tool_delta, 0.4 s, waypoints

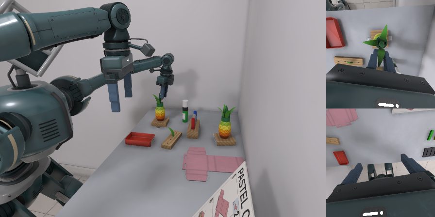R -116 177 547, 0 100 0, -11 0 -99, 110. L -8 354 1147, -14 99 10, 53 -1 85, 18. Base. Camera 535, -1 35 94, 100 3 0

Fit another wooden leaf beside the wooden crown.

L498498516503501499482 B500500500
